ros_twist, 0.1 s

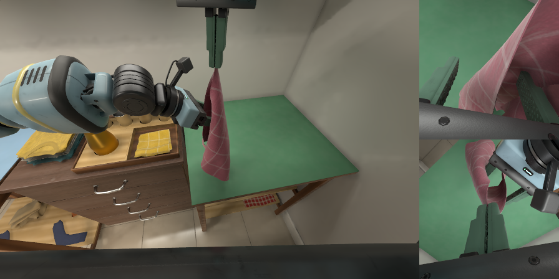R 476 -18 414, 0 0 -100, 26 97 0, 1. L 507 -19 254, 35 -74 -57, -90 -43 0, 70. Base. Camera 190 -1 513, 66 -1 -75, -2 -100 0

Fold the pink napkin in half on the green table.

right_twist: {linear: {x: 0.000, y: 0.000, z: 0.000}, angular: {x: 0.00, y: 0.00, z: 0.00}}
right_gripper: {position: 0.000}
left_twist: {linear: {x: 0.000, y: 0.000, z: 0.000}, angular: {x: 0.00, y: 0.00, z: 0.00}}
left_gripper: {position: 0.070}
cmd_vel: {linear: {x: 0.000, y: 0.000}, angular: {z: 0.00}}
